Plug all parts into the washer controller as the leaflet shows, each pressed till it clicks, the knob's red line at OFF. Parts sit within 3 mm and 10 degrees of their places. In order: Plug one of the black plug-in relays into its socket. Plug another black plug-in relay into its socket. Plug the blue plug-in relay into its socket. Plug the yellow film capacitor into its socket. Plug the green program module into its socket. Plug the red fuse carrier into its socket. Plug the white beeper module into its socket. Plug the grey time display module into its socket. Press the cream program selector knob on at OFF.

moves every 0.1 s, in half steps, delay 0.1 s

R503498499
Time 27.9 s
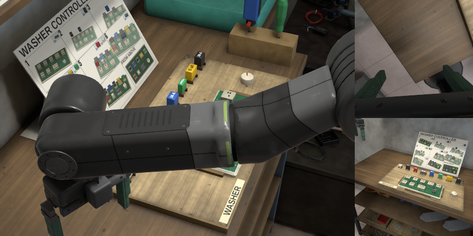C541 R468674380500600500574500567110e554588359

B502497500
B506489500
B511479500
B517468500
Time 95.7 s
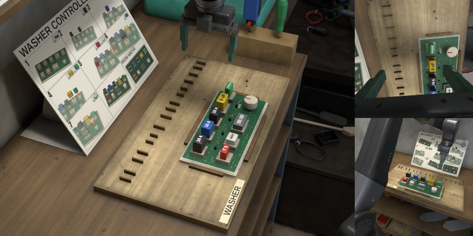C541 R519690522500600500593500462110e578595460

hold
R503498499
hold
hold
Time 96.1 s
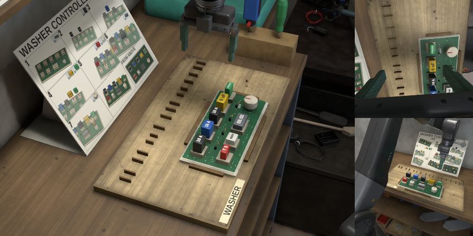C541 R519690522500600500593500462110e578595460

R503500499
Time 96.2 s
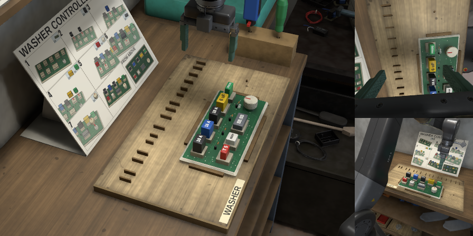C541 R519690522500600500593500462110e578595460

done
